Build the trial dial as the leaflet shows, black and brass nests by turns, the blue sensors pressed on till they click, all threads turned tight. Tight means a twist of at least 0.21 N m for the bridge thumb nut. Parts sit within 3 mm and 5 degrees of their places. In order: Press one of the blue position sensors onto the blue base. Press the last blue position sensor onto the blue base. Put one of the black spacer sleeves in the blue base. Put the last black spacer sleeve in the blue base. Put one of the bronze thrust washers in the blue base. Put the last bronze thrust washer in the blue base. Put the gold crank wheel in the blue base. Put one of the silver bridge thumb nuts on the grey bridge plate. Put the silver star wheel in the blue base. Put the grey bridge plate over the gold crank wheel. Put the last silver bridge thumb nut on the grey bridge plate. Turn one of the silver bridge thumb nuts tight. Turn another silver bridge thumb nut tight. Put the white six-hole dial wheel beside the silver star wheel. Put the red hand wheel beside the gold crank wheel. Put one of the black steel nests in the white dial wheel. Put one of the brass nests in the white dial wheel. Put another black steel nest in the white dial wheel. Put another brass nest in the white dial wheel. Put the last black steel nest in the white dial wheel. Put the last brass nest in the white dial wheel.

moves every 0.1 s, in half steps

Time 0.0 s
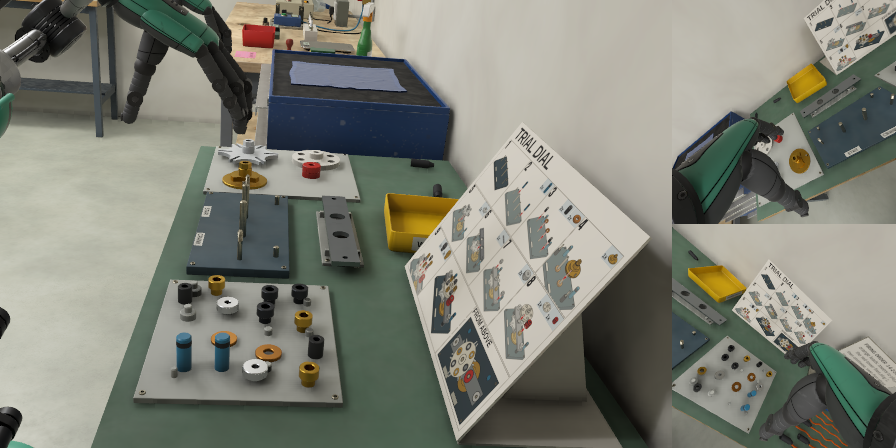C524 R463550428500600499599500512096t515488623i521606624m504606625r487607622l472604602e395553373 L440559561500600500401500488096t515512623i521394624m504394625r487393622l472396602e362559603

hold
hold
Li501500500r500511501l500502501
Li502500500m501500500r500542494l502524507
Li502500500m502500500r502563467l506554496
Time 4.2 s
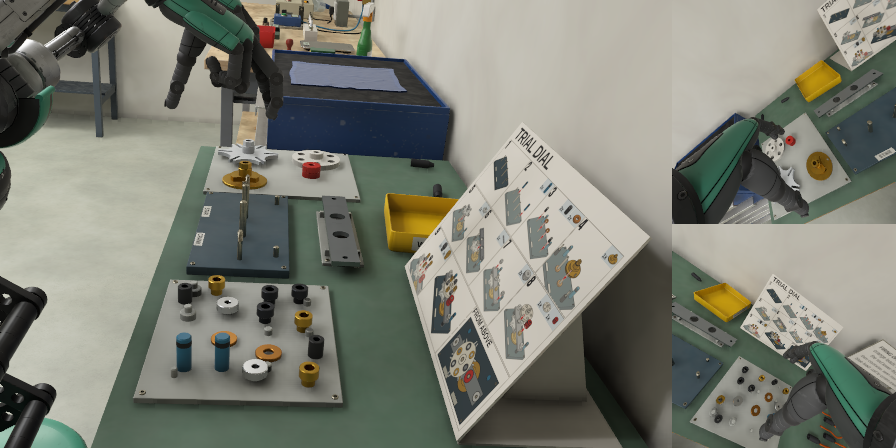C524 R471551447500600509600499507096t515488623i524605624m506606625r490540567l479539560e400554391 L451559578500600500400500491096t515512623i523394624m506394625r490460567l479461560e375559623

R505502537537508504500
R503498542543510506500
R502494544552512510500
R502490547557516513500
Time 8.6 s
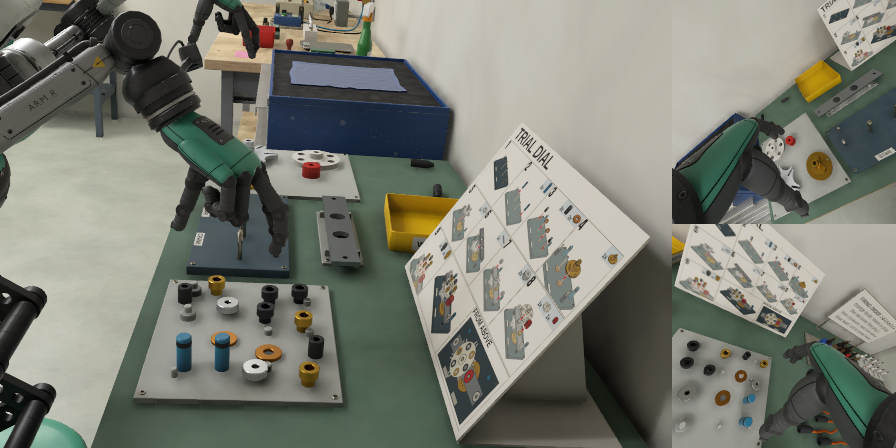C524 R477580421500600500597500476096t515488623i524605624m506606625r490540567l479539560e393573382 L451559578500600500400500491096t515512623i523394624m506394625r490460567l479461560e374558623

hold
hold
hold
R497502497t500504501i500493501m500496500 L507490518500506500500t500496501i500507501m500504500
R496504495t500509501i500487501m500491500 L514482540500512500500t500491501i500512501m500509500
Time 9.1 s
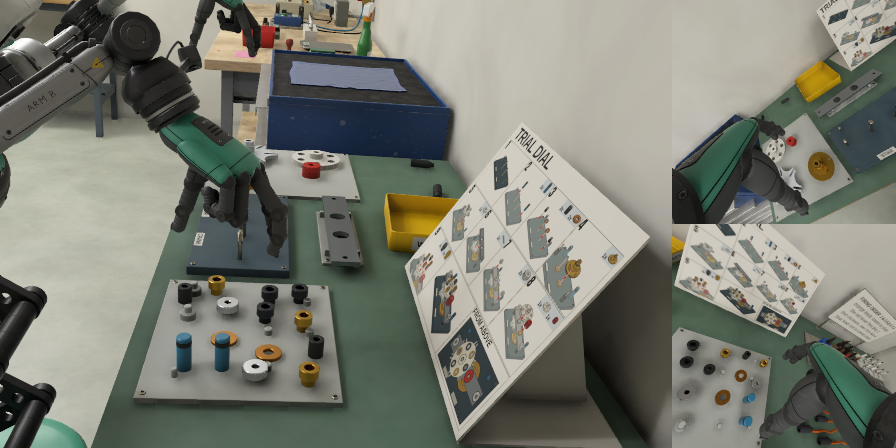C524 R477581420500600500597500476096t515490624i524600625m506604625r490540567l479539560e393573381 L452558581499600500400499494096t515510624i523400625m506396625r490460567l479461560e374559623

R497508497t500511501i500486500m500488500 L524488568500518500500t500489501i501514500m500512500
R497510500500498500500t500513500i500489500m500488500 L531506589500522500500t500487500i501512500m500512500
R497516500t500512500i500488500m500488500 L532534593500524500500t500488500i500512500m500512500
R499518498t500512500i500487500m500488500 L528556583499524498500t500488500i500513500m500512500
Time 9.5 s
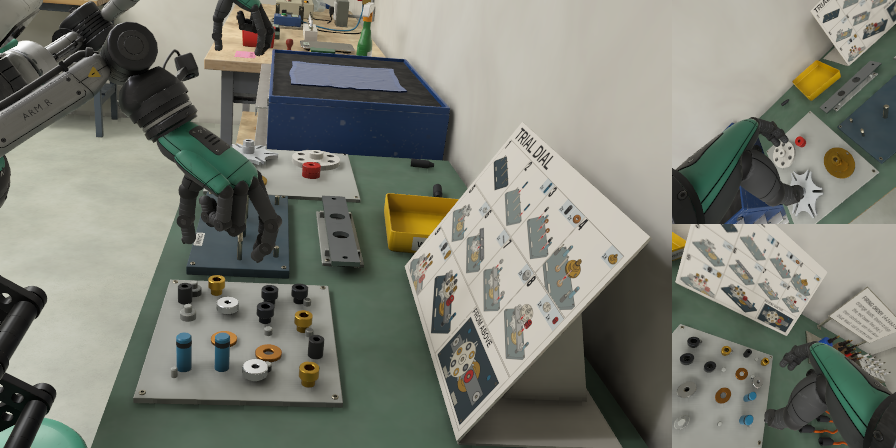C524 R476584420500600500597500477064t515506624i524583625m506588625r490540567l479539560e392574381 L459562599499600500401499510064t515494624i524417625m506412625r490460567l479461560e373563625

R499522498t500513500i500488500m500488500 L522578562500524497500t500487500i500512500m500512500
R499524498t500512500i500488500m500488500 L517592543502526499500t500488500i500505500m500512500
R499528498502498499500t500510500i500490500m500488500 L510602528502526499500t500491500i500505500m500505500
R500530500t500509500i500495500m500489500 L507602518500524500500t500498500i500503500m500505500
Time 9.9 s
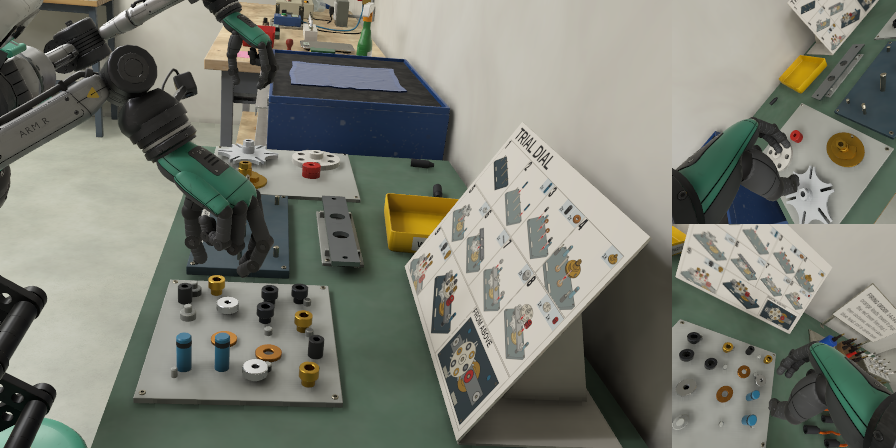C524 R476589420500600500598500478035t515520624i524568625m506572625r490540567l479539560e389576379 L462582608500600500404500529040t515480624i524426625m506424625r490460567l479461560e367571628

R500530500t500508500i500497500m500495500 L502586509500518500500t500498500
R499530498t500503500m500496500 L500562503500514500500t500495499i500503499m500504499r500500499l500500499
R499530498m500499500 L500534500t500499500i499500500m501501500l500499500
R499530498t500507498i500496499m500495498r500500498l500500499 Lt500494499i500503500m500503499
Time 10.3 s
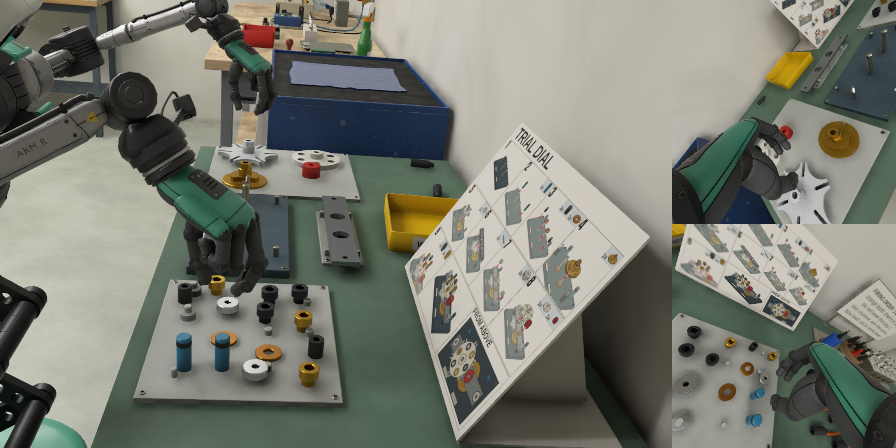C524 R476596420500600501598500478026t515525624i524567625m506567625r490540567l479539560e387577378 L462594608499600500407499537035t515478624i523429625m506428625r490460566l479461559e364575629

R500530500t500502500i500499500m500499500r500500499l500499500 Lt500501500i500499500m500500501
R500530500502498499500i500501500 Li500499500
R498528501m500502501l500500501 Lm500499500l500501500
R497526500
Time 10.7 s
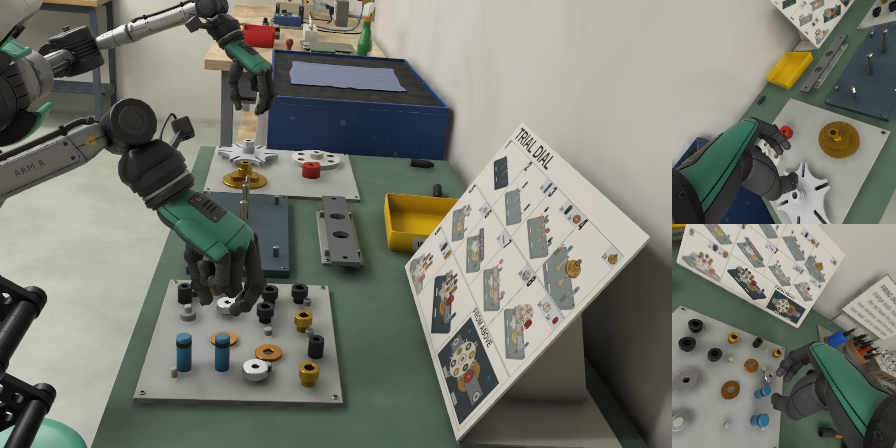C524 R476602420501600501598500479024t515527624i524567625m506566625r490540566l479539560e385579378 L462593608499600500407499537035t515478624i523428625m506428625r490460566l479461560e364575629

R499522498
R499520498
R500518500
R500516500
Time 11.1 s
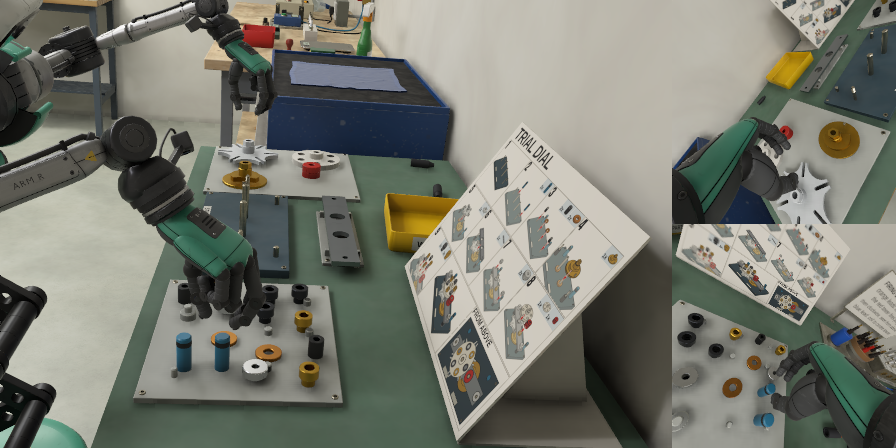C524 R476607420501600501598500479025t515527624i524567625m506567625r490540566l479539560e383579377 L462593608499600500407499537036t515478624i523428625m506428625r490460566l478461560e364575629

R500512500
R500508500500498500500
R500504500
hold
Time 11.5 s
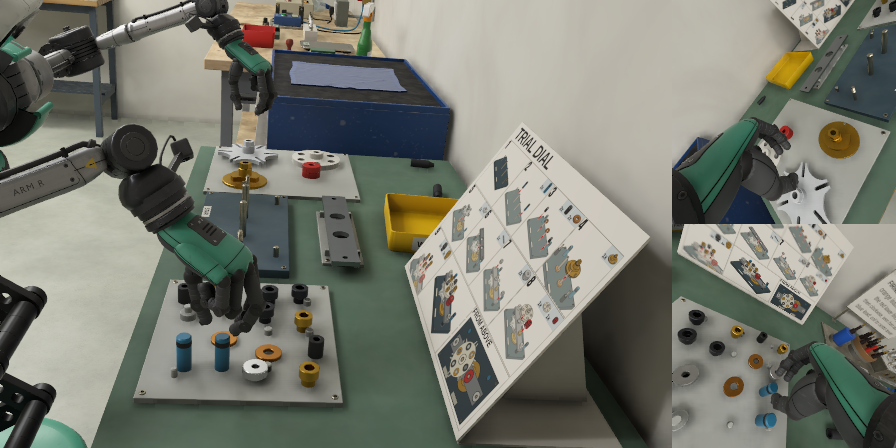C524 R476608420501600501598500480025t515527624i524567625m506567625r490540566l479539560e383580377 L462593608499600500407499537036t515478624i523428625m506428625r490460566l478461560e364575629

hold
R500518500
R500536500500502500500t500503500i500498500m500497500
R500540500t500506500i500496500m500495500
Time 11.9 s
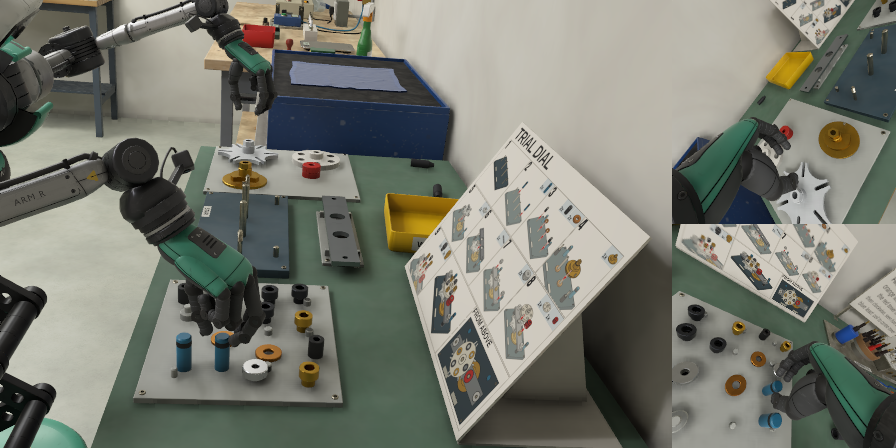C524 R476612420501600501598500479023t515528624i524566625m506566625r490540566l479539560e382580377 L462593608499600500407499537036t515478624i523428625m506428625r490460566l478461560e364575629

R499530498i500495500m500495500
R498516501t500505500i500495500m500495500
Rt500505500i500495500m500495500
R500500500t500500499i500497500m500495500
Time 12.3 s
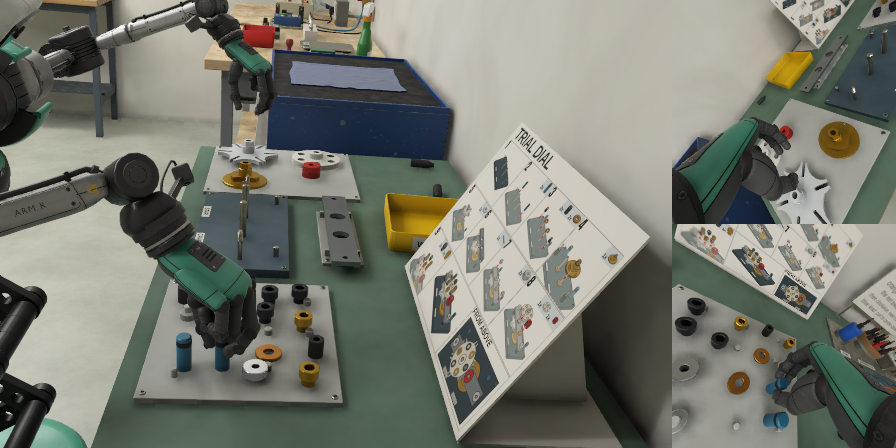C524 R476616420501600501598500479012t515533625i524561626m506560626r490540566l479539560e382581377 L462593608499600500407499537036t515478624i523428625m506428625r490460566l478461560e364575629

Rt500502499i500499499m500499499
Rt501512496i499496498m500496497r500500499l500500498
Rt502521493i498492497m500493496r500500497l501500497
Rt502518494
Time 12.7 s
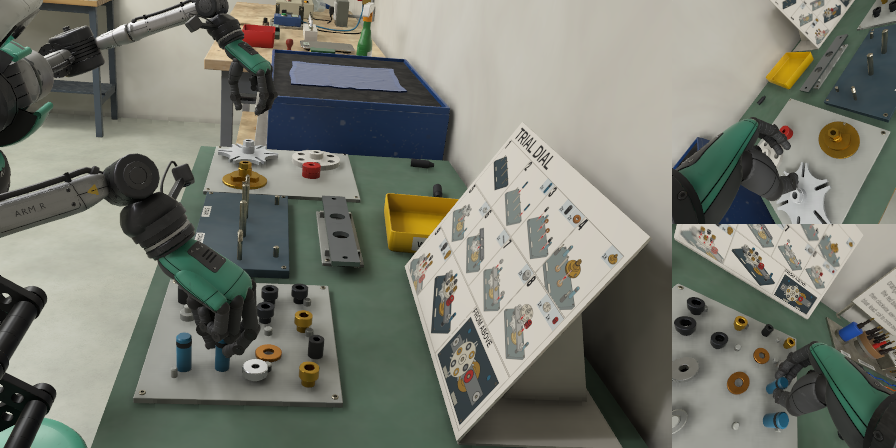C524 R476617420501600501598500479009t515535624i524561625m506559625r490540564l479539558e382581377 L462593608499600500407499537036t515478624i523428625m506428625r490460566l478461560e364575629

Rr500500497l501501497
R500496500r500500497
R500488503500498500500l500500498
R500476513500496500500r500500497l500500498
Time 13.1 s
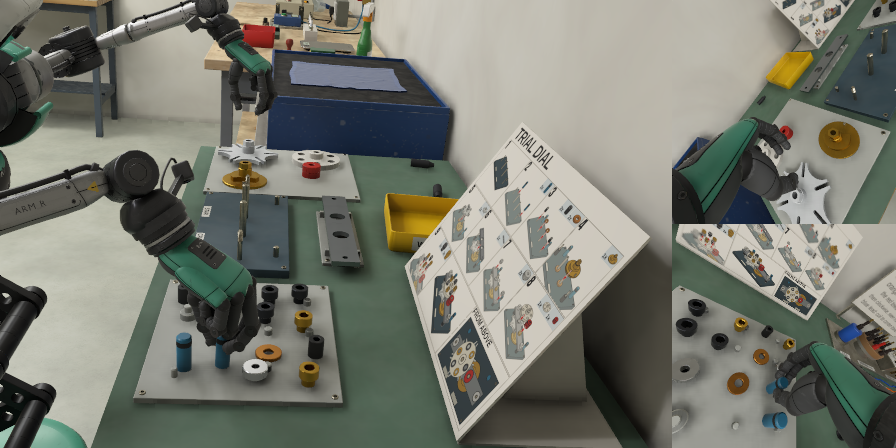C524 R476615420501600501598500480009t515535624i524561625m506559625r490540561l479540555e382581377 L462593608499600500407499537036t515478624i523428625m506428625r490460566l478461560e364575629

R500470538500492500500
R500470567500488500500r500501497l500501498
R501474590500484500500
R502480601500482500500e560490526
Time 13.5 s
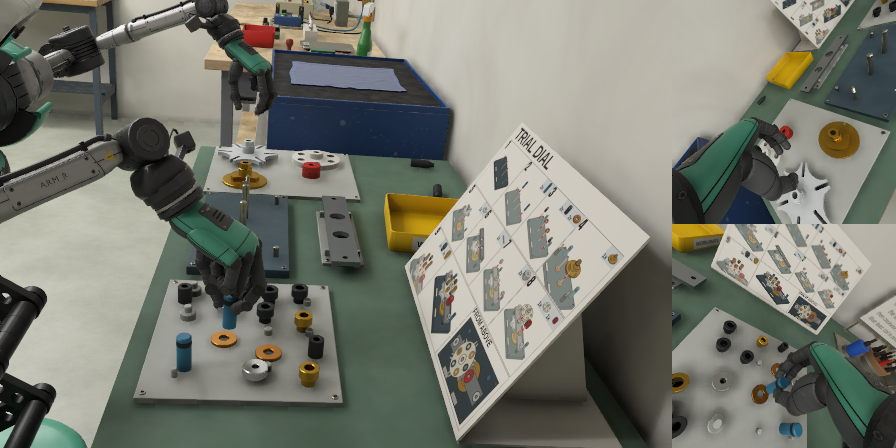C524 R477609436500600501599500489009t515535624i524561625m506559625r490541557l478541553e390580379 L462593608499600500407499537036t515478624i523428625m506428625r490460566l478461560e364575629

R502486607500482500500r500501499l500501498e564488531
R502490607500482500500e565492535 Le497498500
R503492608502482499500e564492541
R502492607502482499500r499501499e562488548
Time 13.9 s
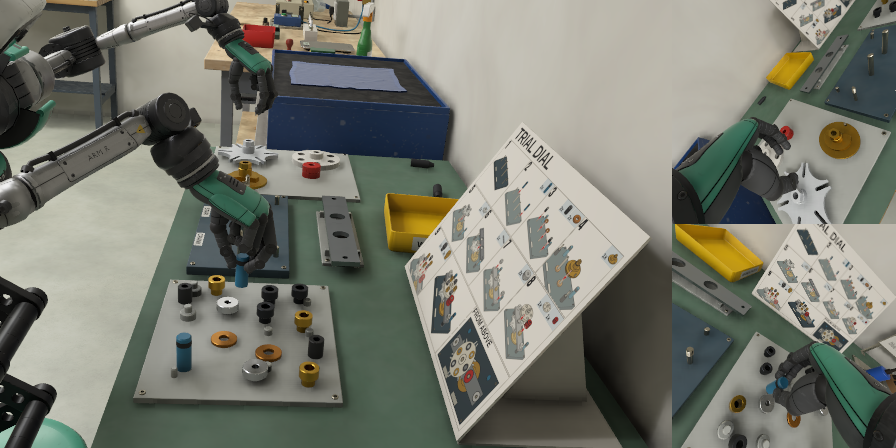C524 R478607459501600501600499503009t515535624i524561625m506559625r490542557l478542551e403578387 L462593608500600500407499537036t515479624i523428625m506428625r490460566l479461560e364575629

R499496607500482500500
R502496607502482499500
R502502607503482500500i499491497r500501500
R503500608503482500500e554494564
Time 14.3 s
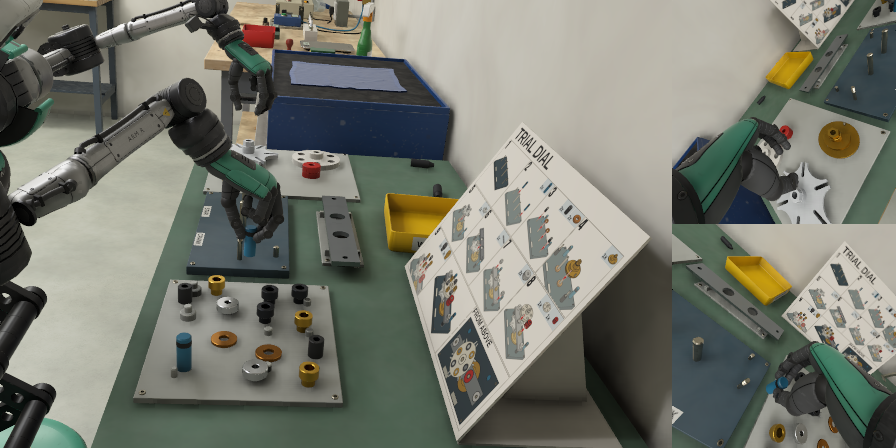C524 R478607482500600501599500516009t515535624i524560625m506559625r490543556l478542551e416577399 L462593608499600500407499537036t515479624i523428625m506428625r490460566l479461560e363575629

R502498607500482500500e551488569
R502498607500482500500t502518494i498490497m499491496e546490573
R502498607502482499500t502520493i498489497m499490496
R502500607502482499500t502523491i497488496m499489495
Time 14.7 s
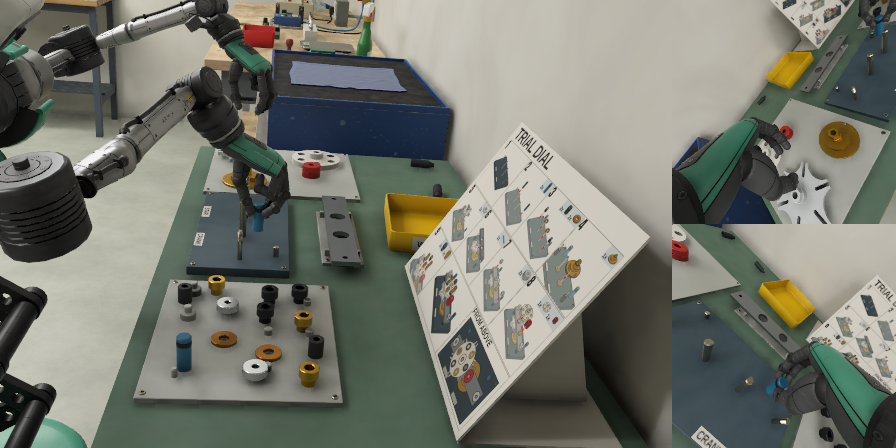C524 R479607505500600501596500529009t515535624i524560626m506558625r490543556l478542551e427575415 L462593608500600500407499537036t515479624i523428625m506428625r490460566l479461560e364575629

R502502607502482499500
R502500607502482499500e526494582
R502500607502482499500t503522491m500490495e521492586
R502502607502484499500e515496588
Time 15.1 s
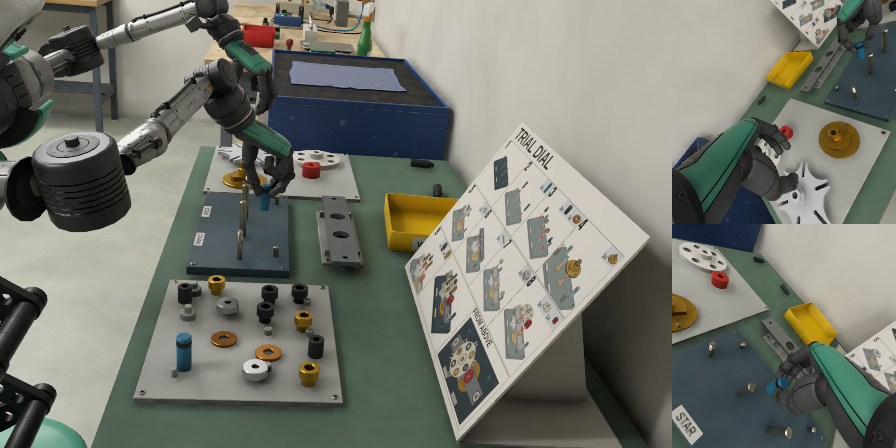C524 R480607528500600501591500542008t515536624i523560626m506558625r490543556l478542551e433574433 L462593608499600500407499537036t515479624i523428625m506428625r490460566l478461560e364575629

R500506605502484499500e509502591
R501506602502482499500e503502590
R501508584502486499500
R501510558502490499500
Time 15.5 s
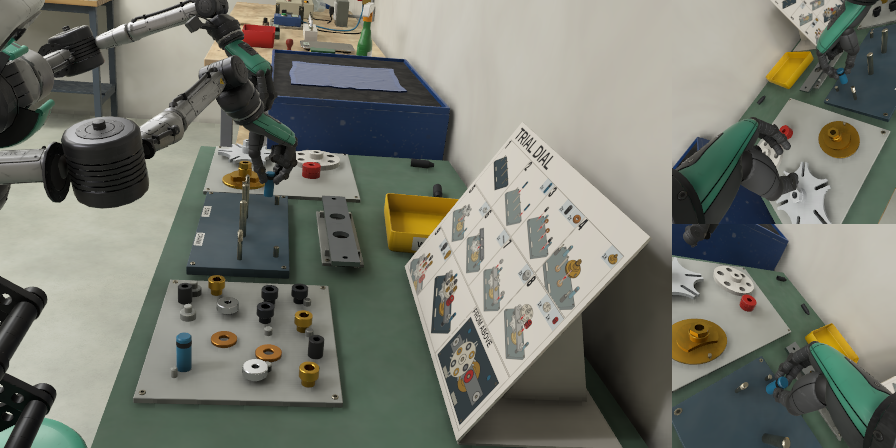C524 R480609548500600501586500551008t515536624i523560626m506558625r490543556l478542551e434575452 L462594609499600500407499537036t515479624i523428625m506428625r490460566l478461560e364575629

R501506530
R499502508502498499500
hold
hold
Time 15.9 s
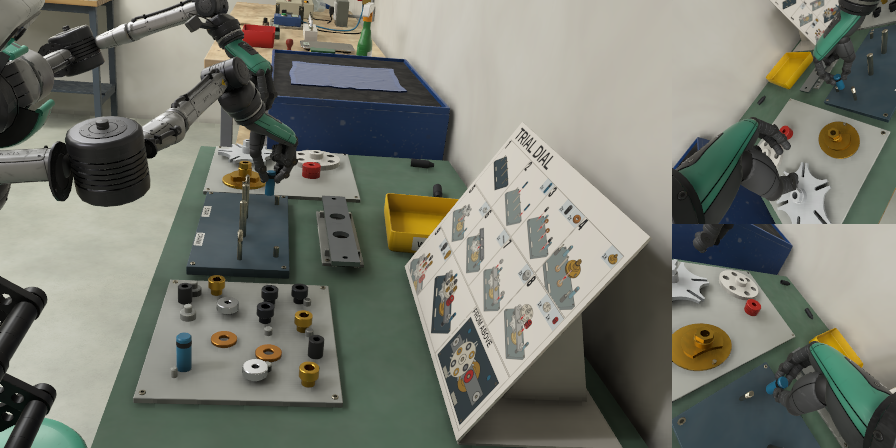C524 R480609550500600502585499553008t515536624i523560626m506558625r490543556l478542551e434575456 L462593608500600500407499537036t515479624i523428625m506428625r490460566l479461560e364575629

R512502498503500495500
R522506498505500491500
R517506496505500493500
R506504498
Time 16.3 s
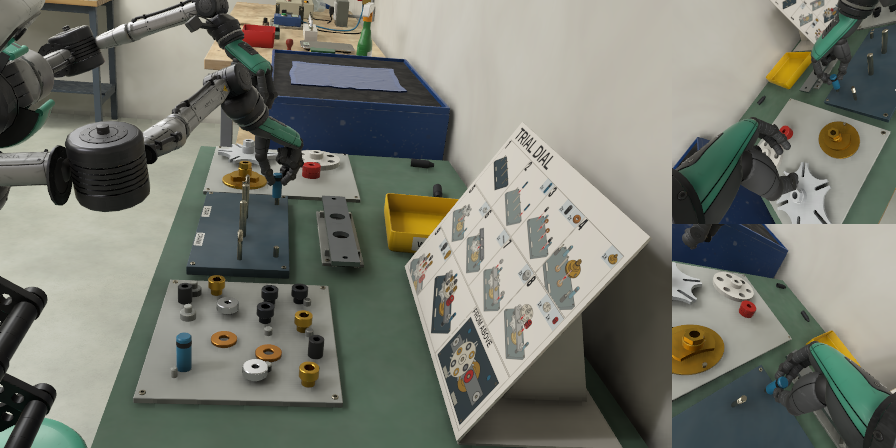C524 R483610550504600504585494553008t515536624i523560626m506558625r490543556l478542551e434576454 L462593608499600500407499537036t515479624i523428625m506428625r490460566l479461560e364575629

R500508500
R498512501
hold
Rt502521492i498487495
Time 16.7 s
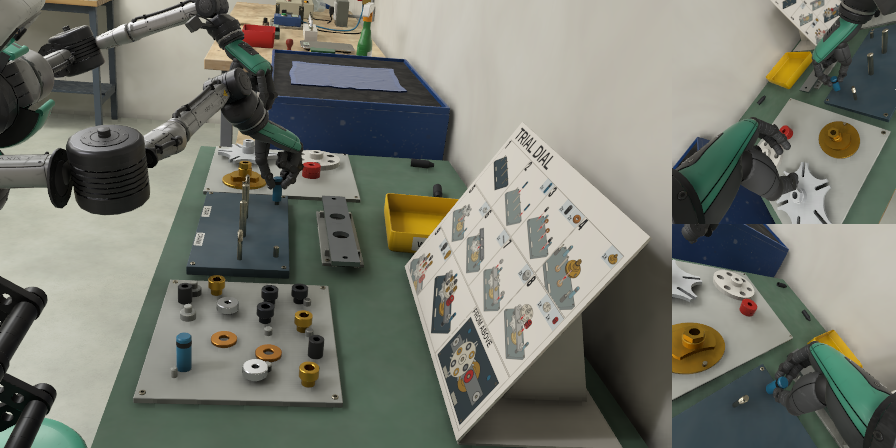C524 R483612550504600505585494553008t515536624i523560626m506558625r490543556l478542551e434578454 L462593608499600500407499537036t515479624i523428625m506428625r490460566l479461560e364575629

L499498498
hold
hold
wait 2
R499498498
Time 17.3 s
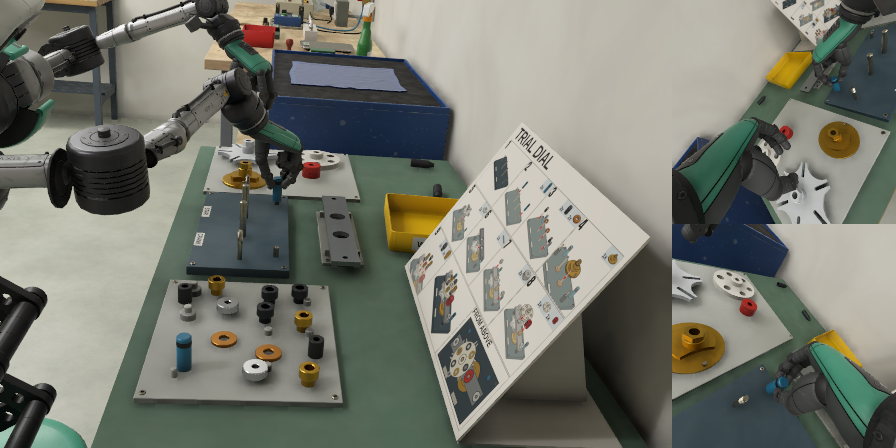C524 R483612550504600505585494553008t515536624i524560625m506558625r490543556l478542551e434578454 L462593608499600500407499537036t515479624i523428625m506428625r490460566l478461560e364575629

hold
hold
R499506498t501511497i499493498m500495498
R499512498t500501500i500499500m500499500
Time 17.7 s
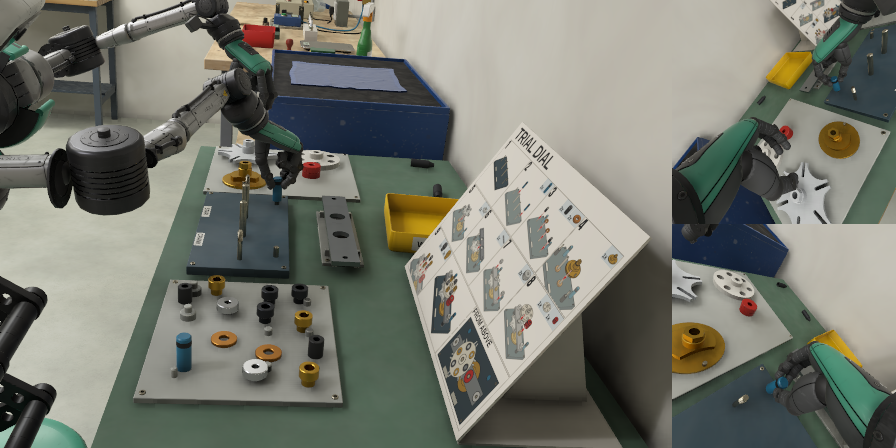C524 R483613550505600505585494553009t515535624i524560625m506558625r490543556l478542551e434578454 L462593608499600500407499537036t515479624i523428625m506428625r490460566l478461560e364575629

Rt500499500i500501500m500501500
Rt500499500i500502500m500502500
Rt500498499i499502499m500502499
R500498500t500498500i500502500m500503500
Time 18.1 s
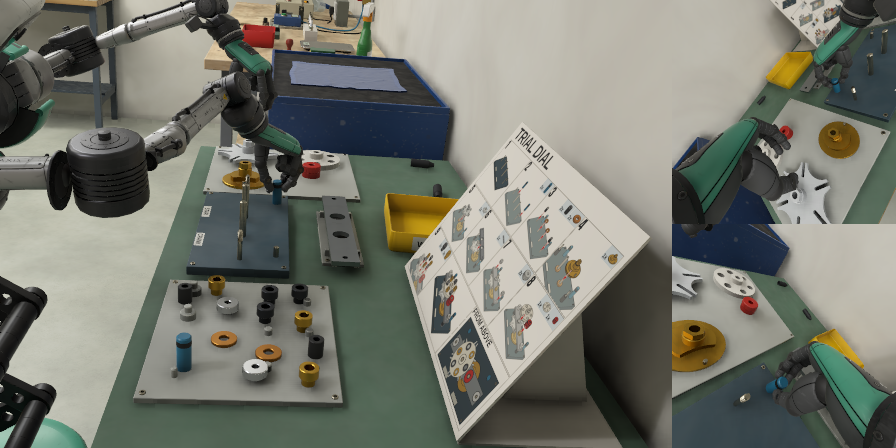C524 R483614550504600505585494553014t515533624i524563625m506561625r490543556l478542551e434578454 L462593608499600500407499537036t515479624i523428625m506428625r490460566l478461560e364575629

R503488503495500504500t500496500i500504500m500505500r500499502l500499503
R504476505492500509500t500496500r500498506
R506472508t500497500i500501500r500499505l501498506
R509474508
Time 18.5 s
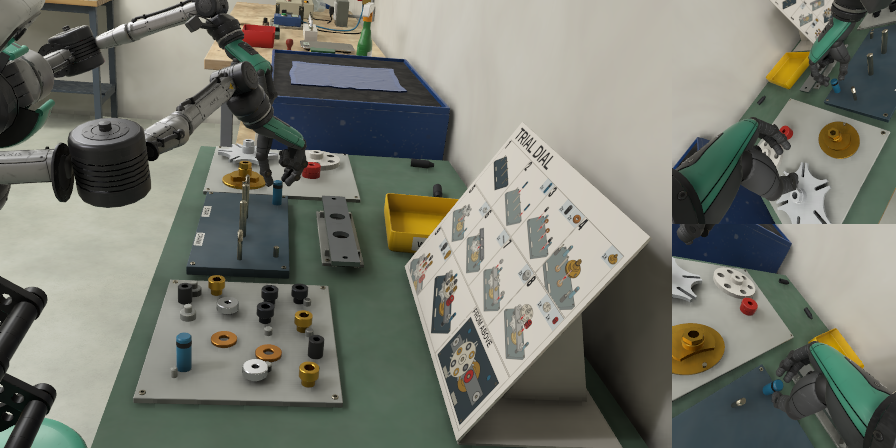C524 R484611550500600501585499553021t515529624i524566625m506565625r490541560l478541554e434576458 L462593608499600500407499537036t515479624i523428625m506428625r490460566l479461560e364575629

R518488506r500500502l500500503
R523500510r500500502l500500502
R516510507r500500502
R505514503r500500502
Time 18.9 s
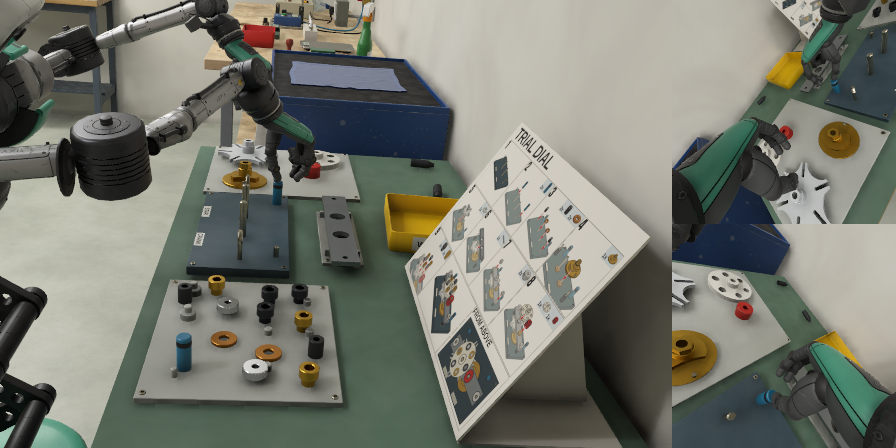C524 R488609552500600501585499553023t514528624i524566626m506566625r490541564l478539558e433576462 L462593608499600500407499537036t515479624i523428625m506428625r490460566l479461560e364575629

R500520500l501500501
R502528499e502504496
R503534500r500499501
R504538499
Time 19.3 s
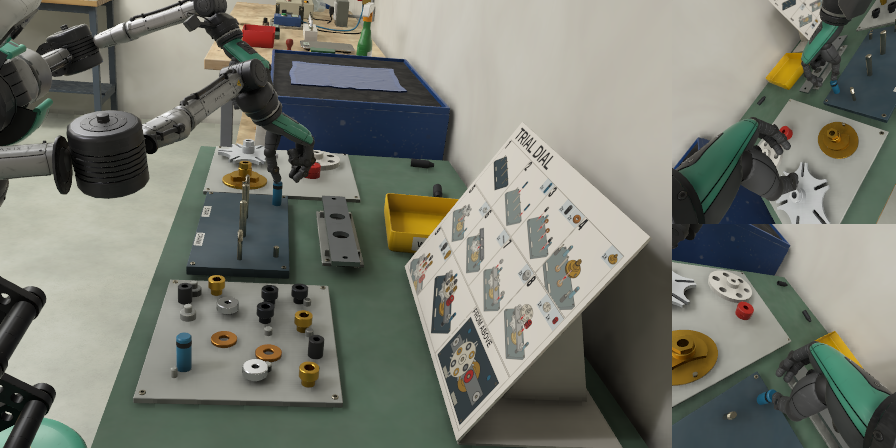C524 R487609552500600501585499553022t514528624i524566626m506566625r490541565l479539559e433575462 L462593608500600500407500537036t515479624i523428625m506428625r490460566l479461560e363575629

Rt502500501r500499501
R506534501
R507522502t502499502
R504508502t502497502i500501500m500502500
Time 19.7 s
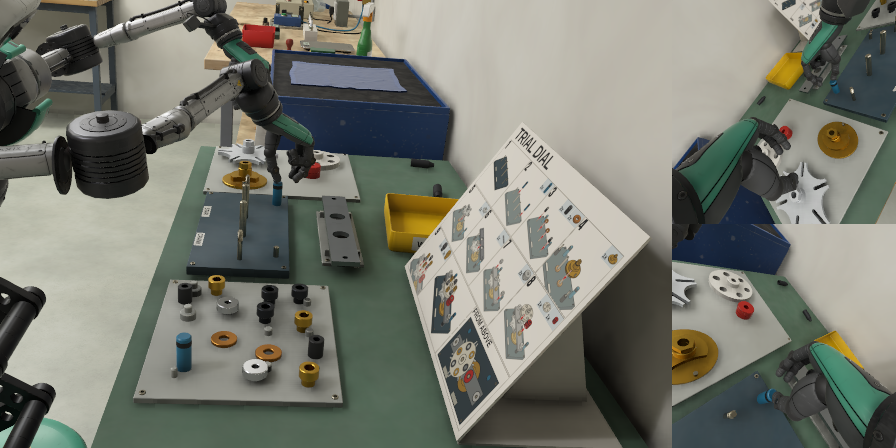C524 R487609552500600501585500553022t514529624i524566626m506566625r490540566l479539559e433575462 L462593608500600500407500537036t515479624i523428625m506428625r490460566l478461560e363575629

R499500498
R491492495t502497501
R480492491
R471496487t500498500
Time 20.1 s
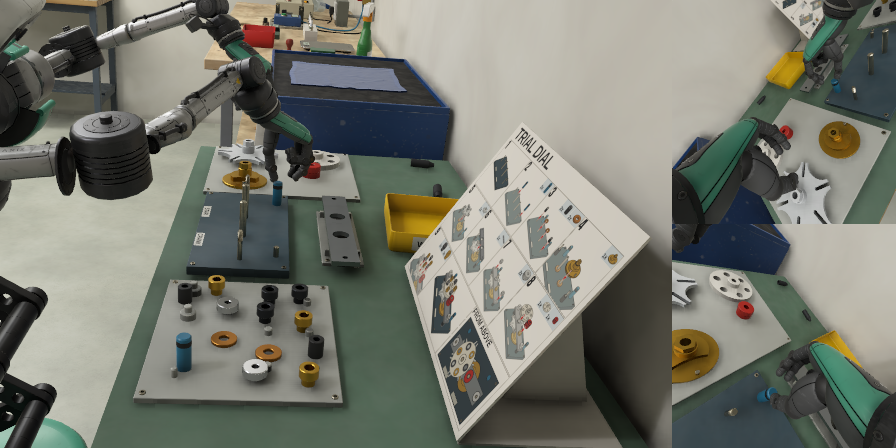C524 R486608552500600501585500553026t516526625i524567626m506567625r490540566l479539559e433575460 L462593608499600500407499537036t515479624i523428625m506428625r490460566l479461560e364575629

R480508491t499500499
R495518497t499507499i500497500m500498500
R503522500i500494500m500495500
R501518502
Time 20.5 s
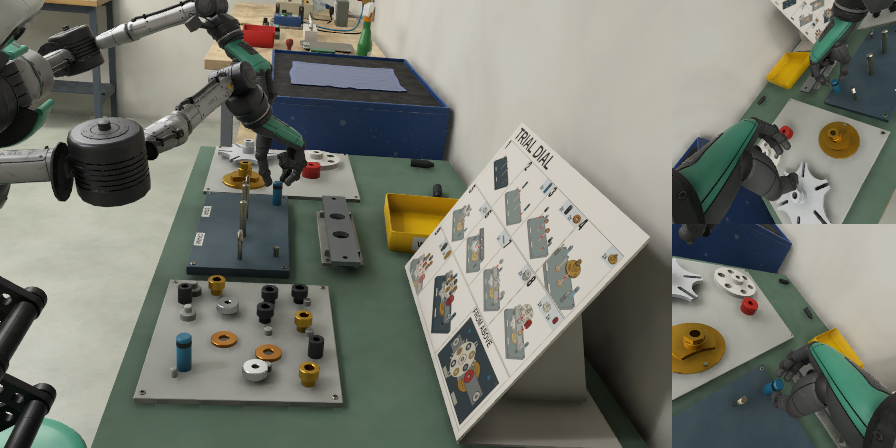C524 R483611550500600501585499553019t515531624i524564626m506565625r490540566l479539559e434576457 L462593608499600500407499537036t515479624i523428625m506428625r490460566l479461560e363575629

R500512500t500504500i500494500m500495500
R500508500t500504500i500494500m500495500
Rt500504500i500499500m500495500
Rt500499500i499500499m500498500
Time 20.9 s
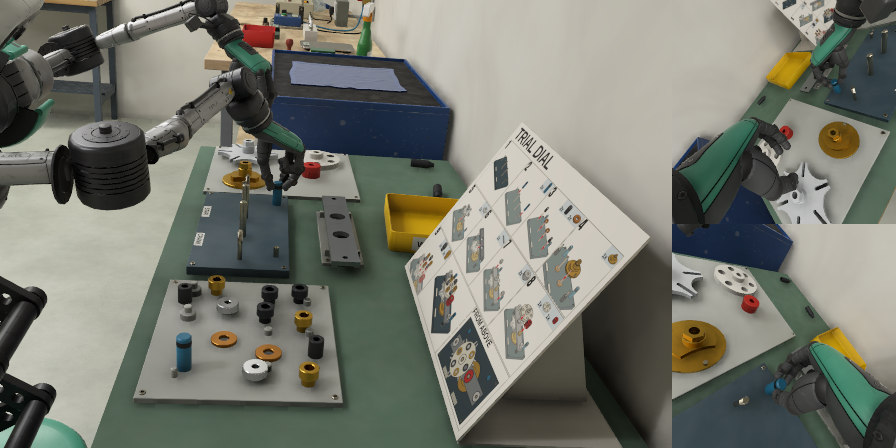C524 R484613551500600501585499553011t515533625i525560626m506560626r490540566l479539559e434577457 L462593608500600500407499537036t515479624i523428625m506428625r490460566l479461560e363575629

Rt500509497i498493498m500497498r500500499
Rt502519493i498488496m500493496r500500497l500500497
hold
Rt502517494r500500497
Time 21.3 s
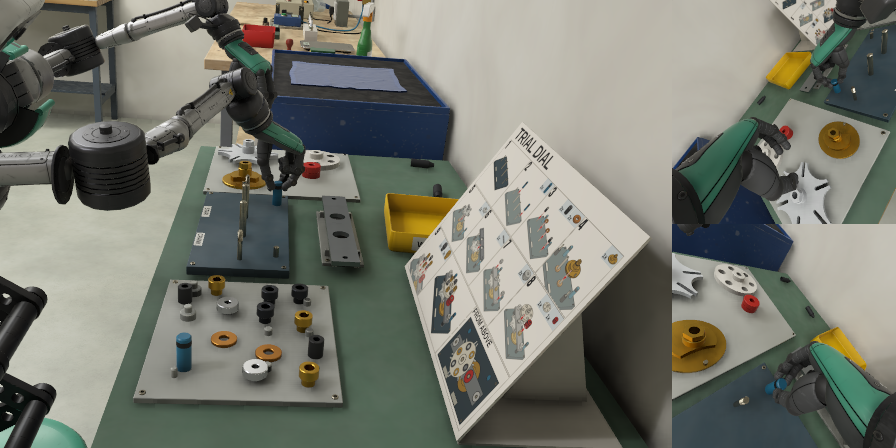C524 R484613551500600501585499553009t515535624i524559626m506559625r490540564l479539557e434577457 L462593608499600500407499537036t515479624i523428625m506428625r490460566l478461560e363575629

R500496500r500500497l501501498
R500492500l501501498
Rr500500497l501501498
R499492498t502519493i497489496m500493497l500500498
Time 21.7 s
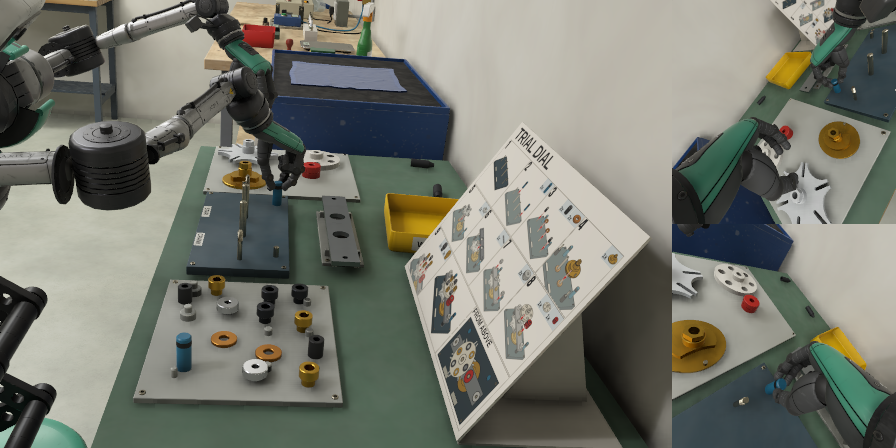C524 R484613551500600501585499553009t515534624i525559626m506559625r490540560l479540555e434577457 L462593608499600500407499537036t515479624i523428625m506428625r490460566l479461560e364575629

Rt502522492i497488496m500492497r500501497l500500498
Rt503524491i497486495m499490496l500500498
Rt502518493i498489496m499493496
R500496500t501506498i499496499m500498499r500500501l500500501
R500498500t500499500i500501500m501501500
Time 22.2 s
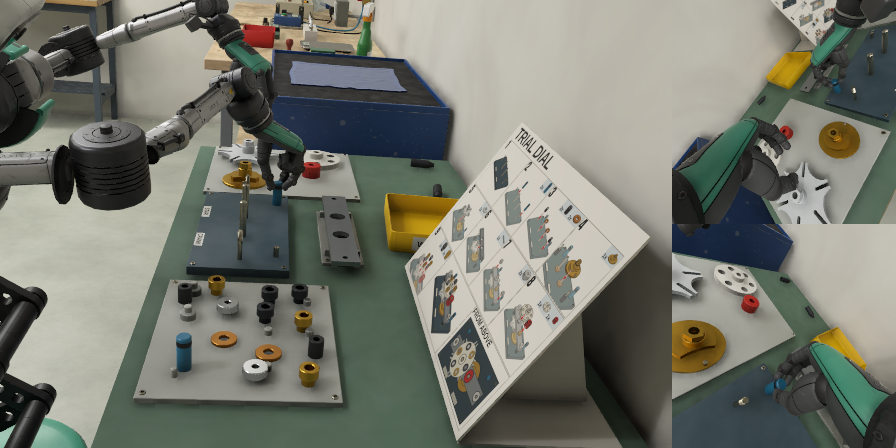C524 R484613551500600501585499553010t515534624i525559626m506559625r490541558l479540553e434577457 L462593608499600500407499537036t515479624i523428625m506428625r490460566l479461560e363575629

Rt500499500i500502500m501502500r500499501
Rt500499500i500502500m500502500
Rt500498500i499502500m500503500
R499496498m500502500
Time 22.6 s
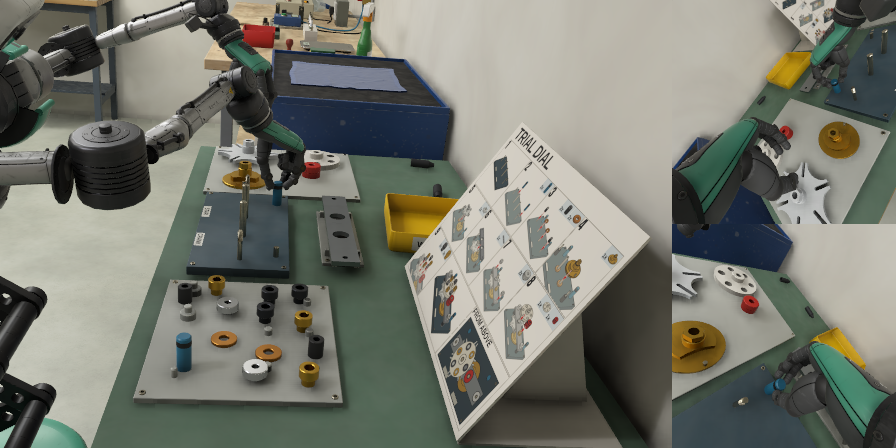C524 R484613551500600501585499553016t515531625i524562626m507562625r490540559l478540553e434577457 L462593608499600500407499537036t515479624i523428625m506428625r490460566l478461560e363575629

R498480491t500495500i500506500m500505500r500500502l500500502
R496462480i500505499r500500503l500500503
R493462447r500500504e503478446
R488470415r500501503
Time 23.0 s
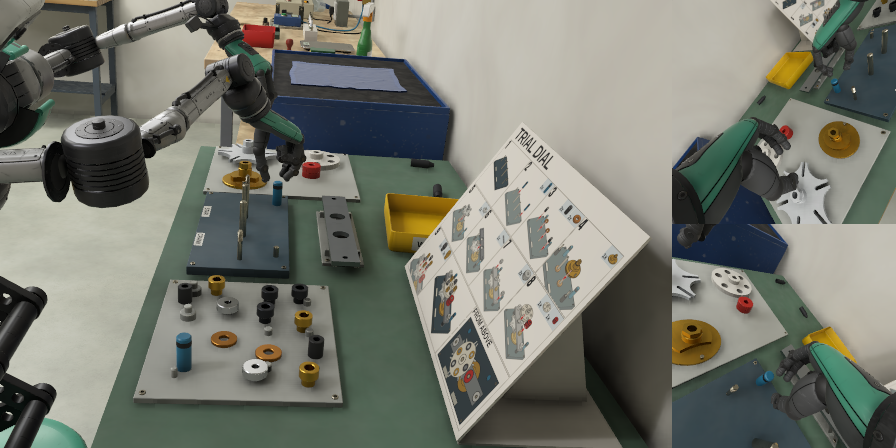C524 R483606543501600501585499553024t515527625i524567625m507566625r490540563l478540556e434574452 L462593609499600500407499537036t515479624i523428625m506428625r490460566l478461560e364575629

R487480395r500501503l500500502
R486488390498500501500r500500502
R486492390r500500502
R484494392e476504401
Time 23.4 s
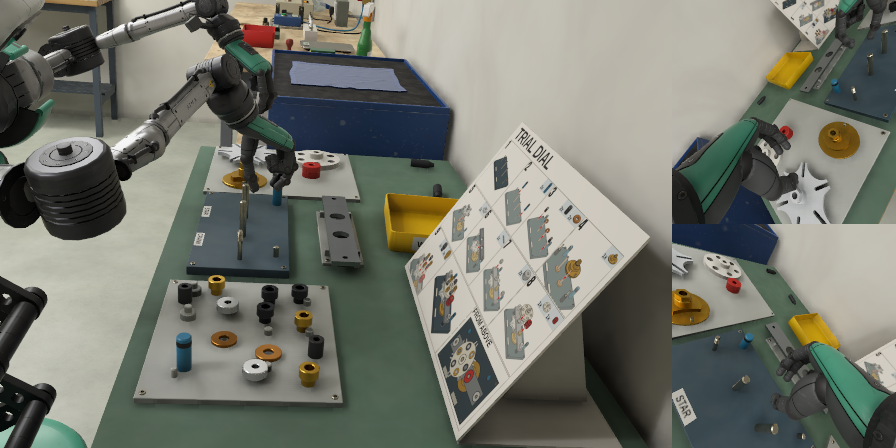C524 R480603523501600501585499553025t515527625i524567625m507567625r490540565l478540558e432575430 L462593608499600500407499537036t515479624i523428625m506428625r490460566l478461560e364575629

R484496392i500499500l501499502e468504400
R484496392e462506405
R486498390l500499501e455510410
R486500390e449508415
